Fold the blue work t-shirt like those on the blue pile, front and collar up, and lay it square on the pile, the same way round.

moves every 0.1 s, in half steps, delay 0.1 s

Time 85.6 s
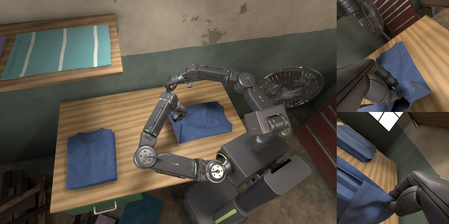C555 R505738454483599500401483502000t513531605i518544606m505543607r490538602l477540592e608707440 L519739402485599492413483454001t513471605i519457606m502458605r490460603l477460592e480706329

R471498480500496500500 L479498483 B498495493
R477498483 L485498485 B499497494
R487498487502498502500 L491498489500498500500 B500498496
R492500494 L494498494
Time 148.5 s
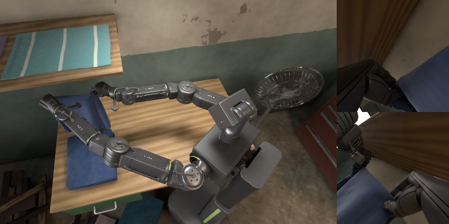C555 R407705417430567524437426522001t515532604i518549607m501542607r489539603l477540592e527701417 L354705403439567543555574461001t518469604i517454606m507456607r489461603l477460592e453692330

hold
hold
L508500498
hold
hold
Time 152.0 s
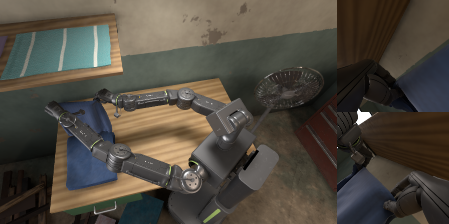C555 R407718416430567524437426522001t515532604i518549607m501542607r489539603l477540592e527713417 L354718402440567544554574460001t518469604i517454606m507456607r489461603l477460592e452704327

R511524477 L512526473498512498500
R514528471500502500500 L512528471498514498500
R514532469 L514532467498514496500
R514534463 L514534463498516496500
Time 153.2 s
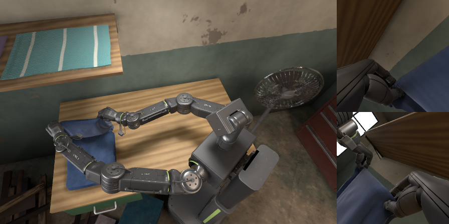C555 R411734397429567521436426519001t515532604i518549607m501542607r489539603l477540592e527722416 L358734384455572553546569444001t518469604i517454606m507457607r489461603l477460592e449706309

R513528457 L513530457496514498500e495526478
R512526461500494498500 L513526459496514498500e497526480
R512524463498494500500 L510524461496512498500
R510520469 L510520465496510498500
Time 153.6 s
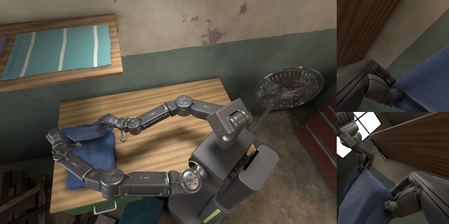C555 R413740389429568519434427517001t515532604i517549607m501542607r489539603l477540592e526726414 L359740377461574555542567439001t518469604i517454606m507457607r489462603l477460592e449710303

R510516473498496500500 L510518471498508498500
R509512477500496500500 L509512477498506498500
hold
R506502492 L506502492
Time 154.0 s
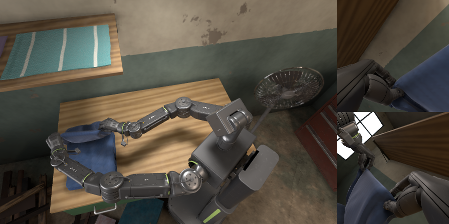C555 R413743385429568517434427516001t515532604i517549607m501542607r489539603l477540592e526727413 L360743373464575556540566436001t519469604i517454606m507457607r489462602l477460592e449711301

L506498498500502500500
hold
hold
hold
hold
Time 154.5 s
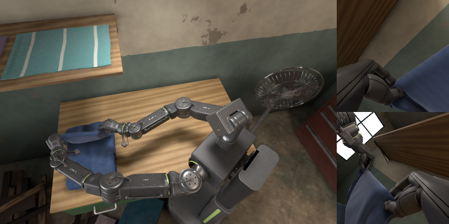C555 R413743385429568517434427515001t515532604i517549607m501542607r489539603l477540592e526728413 L360743372465575556540566436001t519469604i517455606m507457607r489462602l477460592e449711301

hold
hold
hold
L504498498
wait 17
R506498492 L506496492
R507498484500496500500 L507496484
R510498473500494502500 L510496473500498500500
R512498465500492502500 L512498465
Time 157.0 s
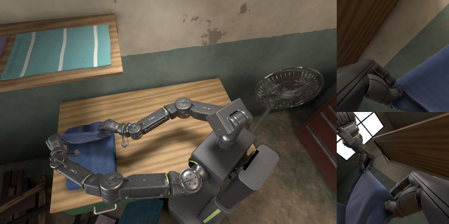C555 R414743384429568516433427515001t515532604i517549607m501542607r489539603l477540592e526728413 L360743371465575556540566436001t519469604i517455606m507458607r489462602l477460592e450711299

R515498459500492502500 L513498457502498500500
R515498455500490502500 L513498455
R513498455500490502500e493498486 L513496455
R513498457500490502500 L513496457502498500500
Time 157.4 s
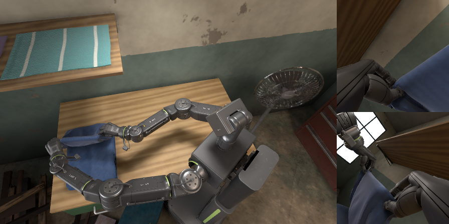C555 R415743377427567513434426511001t515532604i517549607m501542607r489539603l477540592e526728412 L361743364464575556540566437001t519469604i517455606m507458607r489462602l477460592e451711292

R512498463 L510498463
R512498471500494500500 L510498471
R509498483
R506498492 L507496490
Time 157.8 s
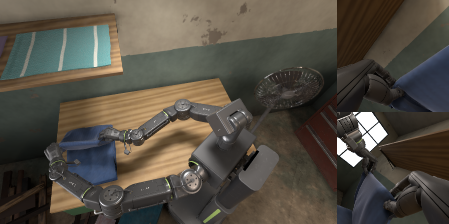C555 R416743371427567510434426509001t515532604i517549607m501542607r489539603l477540592e525728410 L362743359464574556541567438001t519469604i517455606m507458607r489462602l477460592e452711288

hold
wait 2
L504498500
hold
R504502500 L504502500e496514506
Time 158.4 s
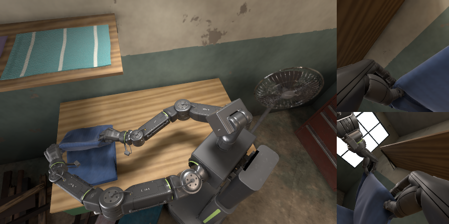C555 R416743370427567510433426508001t515532604i517549607m501542607r489539603l477540592e525728410 L363743357464574556541567438001t519469604i517455606m507458607r489462602l477460592e452711286

R504514500e498518496 L504514500e498526506
R504534498e498536496 L504534498e498542506
R504550498e500554498 L502550500e498556506
R504558500e500560498 L502558500e498562508
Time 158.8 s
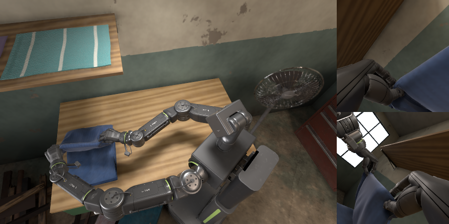C555 R416747370427567510433426508001t515532604i517549607m501542607r489539603l477540592e525733410 L363747357464574556541567438001t519469604i517455606m507458607r489462602l477460592e452716286

R504556500e500560498 L502556500e498562506
R506546500e500550498 L504544500e498552506
R506526500 L504526500
hold
